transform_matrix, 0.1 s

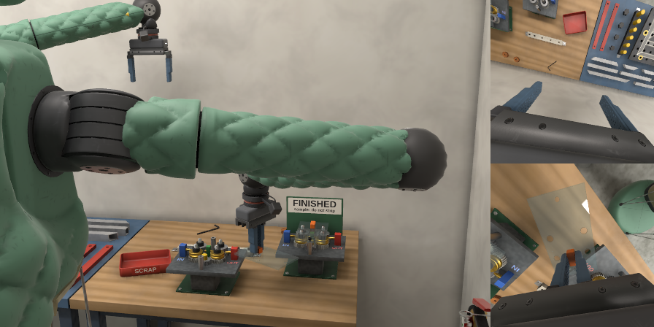R 575 -406 125, 0 0 -100, -86 51 0, 13. L 901 -17 539, 0 0 -100, 0 100 0, 110. Base. Camera -766 -657 718, 95 19 -26, 19 -98 -3
right matrix: -0.511 -0.860 0.001 0.575 -0.860 0.511 0.005 -0.406 -0.005 0.001 -1.000 0.125; gripper: 0.013
left matrix: -1.000 0.000 -0.002 0.901 0.000 1.000 0.003 -0.017 0.002 0.003 -1.000 0.539; gripper: 0.110
base: 0.000 0.000 0.000

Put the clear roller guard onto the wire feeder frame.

right matrix: -0.639 -0.769 0.001 0.583 -0.769 0.639 0.005 -0.384 -0.005 0.002 -1.000 0.143; gripper: 0.000
left matrix: -1.000 0.000 -0.001 0.901 0.000 1.000 0.002 -0.017 0.001 0.002 -1.000 0.539
